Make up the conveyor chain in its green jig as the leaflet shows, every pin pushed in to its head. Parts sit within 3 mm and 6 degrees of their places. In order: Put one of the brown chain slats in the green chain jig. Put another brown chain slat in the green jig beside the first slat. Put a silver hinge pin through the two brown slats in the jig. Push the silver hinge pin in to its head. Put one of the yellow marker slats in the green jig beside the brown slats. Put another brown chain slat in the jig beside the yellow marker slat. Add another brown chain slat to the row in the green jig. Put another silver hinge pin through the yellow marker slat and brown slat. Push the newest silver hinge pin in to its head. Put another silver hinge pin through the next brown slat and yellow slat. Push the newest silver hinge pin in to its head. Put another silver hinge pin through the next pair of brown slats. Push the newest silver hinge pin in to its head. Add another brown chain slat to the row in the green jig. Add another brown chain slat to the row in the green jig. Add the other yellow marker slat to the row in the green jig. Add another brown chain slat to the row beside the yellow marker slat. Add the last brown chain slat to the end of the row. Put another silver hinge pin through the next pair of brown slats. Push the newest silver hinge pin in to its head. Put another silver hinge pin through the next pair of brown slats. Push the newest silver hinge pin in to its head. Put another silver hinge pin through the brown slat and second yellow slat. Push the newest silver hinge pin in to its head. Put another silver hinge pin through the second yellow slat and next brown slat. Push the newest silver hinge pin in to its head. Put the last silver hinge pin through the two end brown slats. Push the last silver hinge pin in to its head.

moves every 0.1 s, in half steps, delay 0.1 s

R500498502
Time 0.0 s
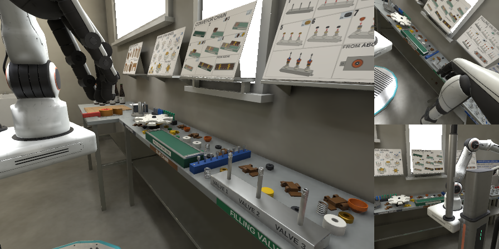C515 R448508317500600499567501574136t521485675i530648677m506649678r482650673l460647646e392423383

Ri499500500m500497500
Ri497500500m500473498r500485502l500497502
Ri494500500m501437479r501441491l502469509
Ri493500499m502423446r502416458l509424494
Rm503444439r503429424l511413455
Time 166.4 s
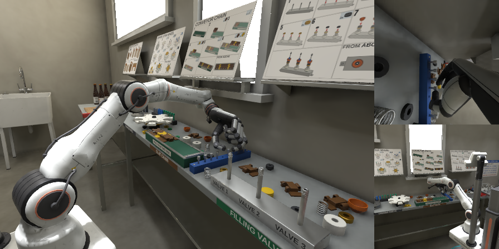C515 R543578442485570431595491470008t524545654i525588657m509562605r486557594l470556585e453519415

hold
hold
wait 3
R499498496
hold
hold
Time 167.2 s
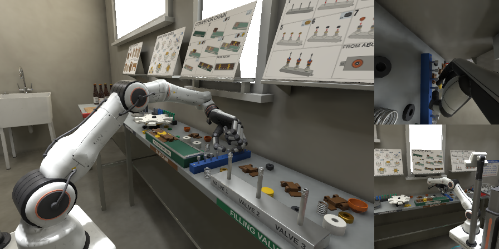C515 R543579442485570431595491470008t524545654i525588657m509562605r486557594l470556585e453519414

hold
Rt500504500i501495500
hold
Rt500504500i501495500
Rt500503500i500495500
Rt500503500i500495500
Rt500503500i500495500
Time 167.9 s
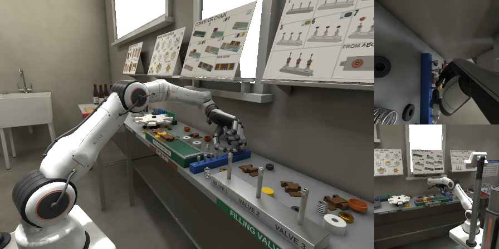C515 R543579442485570431595491470001t524550655i526582657m509562605r486557594l470556585e453519414

Rt500499500i500499500
Rt501502499i501497498m500500499r500500499l500500499
Rt501504497i501495496m500500495r500500496l500500496
Rt501507497i501493496l501500496
Rm500500495r500500496l501501496
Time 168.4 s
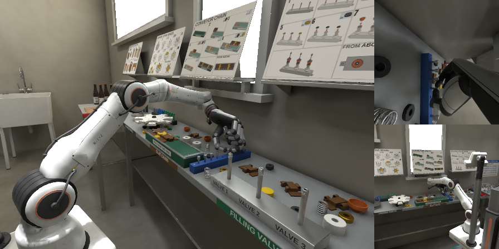C515 R543579442485570431595491470000t525551654i526579656m509562604r486557593l470556583e453519414

Rt500507497i501493497m500500496r500500496l501501496
Rm500500496r500500496
Rm500500496r500501496l501501497
Rt501507497i501493497m500500496r500501496l500501497
R500486498m500500496r500501496l500501497
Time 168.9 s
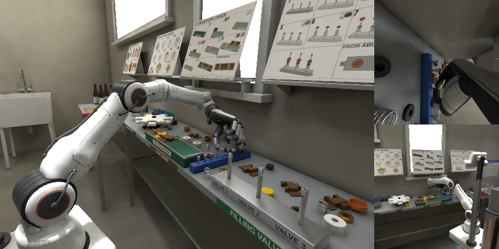C515 R543579442485570431595491470000t524552654i526578656m509562596r486557586l470557577e453519414

R500466498m500500496r500501496l500501497
R494458499502498498500t501508497m500501496l500501497
R484466501501496496500r499502498l500501498
R460472503505492493500
R432476508512488486500
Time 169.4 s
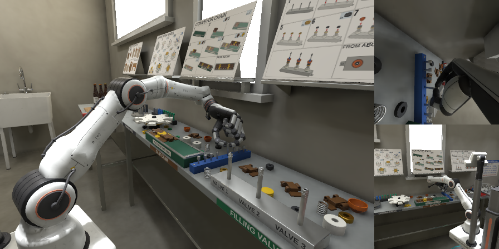C515 R542572442487571431595490472000t525552654i526578657m509563590r486558581l469559573e451516413

R403474513521492480500i502492496m500501499r500502499
R382476521530500476500
R371476529541510477500
R368480536545518478500
R371484539549524479500
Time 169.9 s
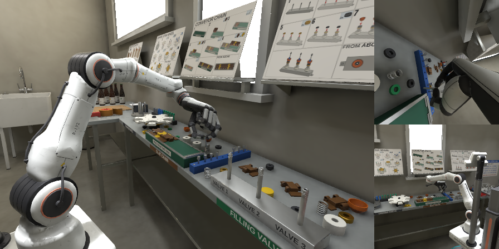C515 R516567448505586449593478471000t525552654i527578657m509564589r486561580l469559572e429498398

R370490544553528480500
R372494547553532480500
R377498550553532478500
R381504552553532476500
R388510555550530475500
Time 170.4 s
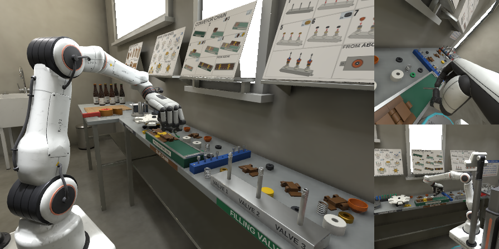C515 R482565463519598492577480439000t525552654i527578657m509564589r486561580l469559572e415491385

R396518557546528473500
R403526562546526472500
R418534565541524470500
R434542565534520472500
R456546559526516477500
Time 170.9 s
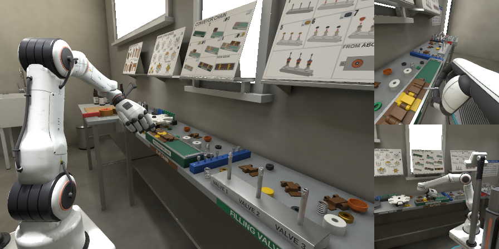C515 R457570480548584525554494416000t525552654i527578657m509564589r486561580l469559572e408493390

R477544551519510482500
R495536538512506490500
R504526524508502497500
R508514513504500499500
hold
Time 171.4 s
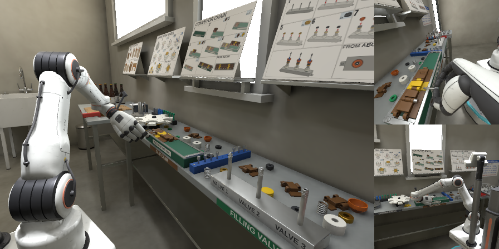C515 R451580493563571532545500411000t525552654i527578657m509564589r486561580l469559572e404499405

R502500500
hold
hold
hold
R500498500
R501494504500504500500
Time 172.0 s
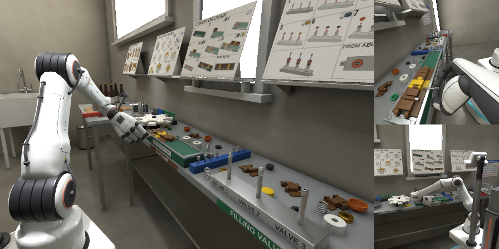C515 R452581493563571532545500411000t525552654i527578657m509564589r486561580l469559572e404499406

R501492506498508502500
R503494506
R505498503500502500500
R506498501
hold
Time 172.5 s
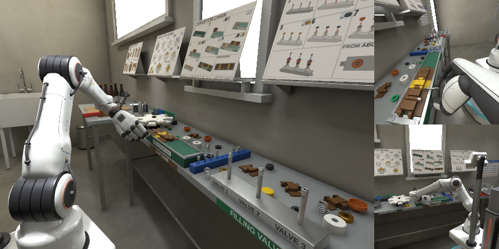C515 R452580495564571529542500409000t525552654i527578657m509564589r486561580l469559572e404501408

R504498499
R504500501
R504500501
R504498501
R504496501
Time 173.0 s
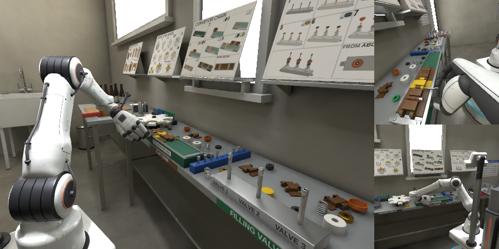C515 R453580496564571529542500409000t525552654i527578657m509564589r486561580l469559572e404501409

R506498501
R506498501
R504498501
R504496501500500502500
R507496503
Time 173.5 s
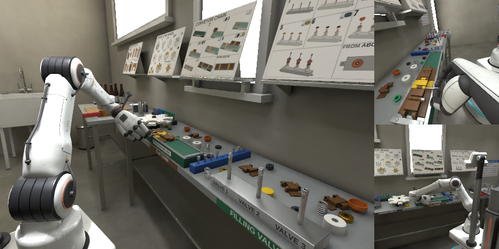C515 R455580497564571529542500409000t525552654i527578657m509564589r486561580l469559572e405501410

R509498503t502507497
R509500503
R509498503
R507498503
R507498503
